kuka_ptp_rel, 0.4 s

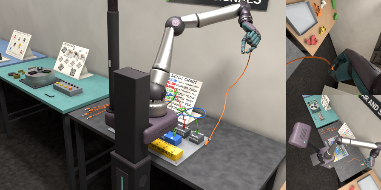R joints -13 35 -67 58 -21 102 26, 382 -283 1402, -64 5 -76, -7 -100 0, 1, tips 16 36 124, 16 59 125, 7 45 62, -10 43 56, -22 42 50. Torso joints 782. Base. Camera -903 -796 1726, 68 61 -40, 68 -74 2

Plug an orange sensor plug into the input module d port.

PTP_REL {A1 1.19, A2 0.63, A3 2.57, A4 1.86, A5 0.71, A6 -7.84, A7 -2.20}
GRIP(0.0)
